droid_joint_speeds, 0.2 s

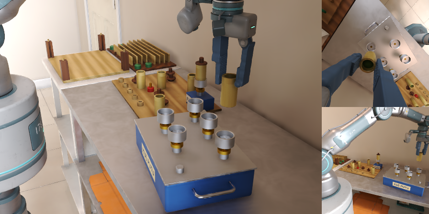R joints 25 48 54 1 78 -70, 672 -298 283, 0 1 -100, -71 71 1, 36. Torso joints 208. Base. Camera 455 -1042 572, 9 90 -43, 99 -10 -1

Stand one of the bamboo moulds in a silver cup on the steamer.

[0.04, 0.17, 0.15, 0.00, -0.33, -0.04, 0.71, 0.000, 0.000, 0.000, 0.00]
